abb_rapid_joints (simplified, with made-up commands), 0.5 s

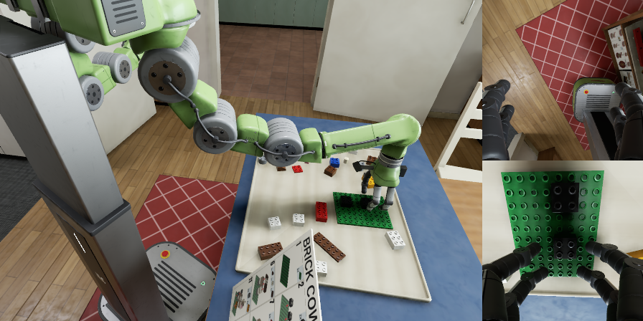R joints 50 30 29 42 134 126 55, 436 -626 910, -1 -2 -100, 87 50 -2, 55, tips 18 -34 146, 18 36 146, -18 27 146, -18 -27 146. L joints 22 -11 90 31 124 143 -168, 490 357 997, 0 0 -100, 0 -100 0, 126, tips 18 74 147, 18 -74 147, -18 -74 147, -18 74 147. Torso joints 746. Base. Camera -299 -654 1580, 62 44 -65, 59 -81 1
T_ROB_R: MoveAbsJ [49.9,29.9,29.4,42.2,134.3,126.1,55.3], v10, fine, tool0;
T_ROB_R: g_MoveTo 54.9;
T_ROB_R: Set_thumb [18.3,-34.4,146.0];
T_ROB_R: Set_index [18.4,36.5,146.0];
T_ROB_R: Set_middle [-18.4,26.7,146.5];
T_ROB_R: Set_ring [-18.4,-27.4,146.4];
T_ROB_L: MoveAbsJ [21.5,-11.0,90.3,31.1,124.0,142.8,-167.6], v10, fine, tool0;
T_ROB_L: g_MoveTo 126.1;
T_ROB_L: Set_thumb [18.4,74.0,146.6];
T_ROB_L: Set_index [18.4,-74.1,146.5];
T_ROB_L: Set_middle [-18.4,-74.1,146.5];
T_ROB_L: Set_ring [-18.4,74.1,146.5];
Set_torso [746.2];
Set_base [0.0,0.0,0.0];

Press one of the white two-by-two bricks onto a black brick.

T_ROB_R: MoveAbsJ [53.0,-3.0,59.7,56.6,117.9,149.3,35.4], v300, fine, tool0;
T_ROB_R: g_MoveTo 47.0;
T_ROB_R: Set_thumb [18.3,-32.1,146.0];
T_ROB_R: Set_index [18.4,31.1,146.2];
T_ROB_R: Set_middle [-18.4,31.6,146.5];
T_ROB_R: Set_ring [-18.4,-30.6,146.2];
T_ROB_L: MoveAbsJ [21.5,-10.9,90.1,31.1,124.0,142.7,-167.5], v10, fine, tool0;
Set_base [0.0,0.1,0.0];
